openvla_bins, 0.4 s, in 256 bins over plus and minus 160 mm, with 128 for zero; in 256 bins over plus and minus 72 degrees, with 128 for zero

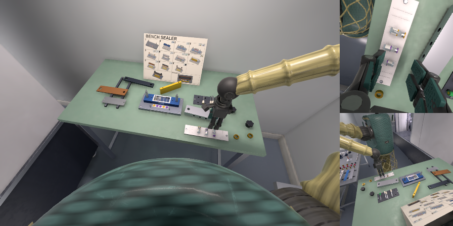R 224 44 708, 0 59 81, 17 -79 58, 52. Base. Head -3 54. Camera 694, 0 -59 -81

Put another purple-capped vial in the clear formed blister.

151 155 135 128 128 128 119 128 128 128 128 128
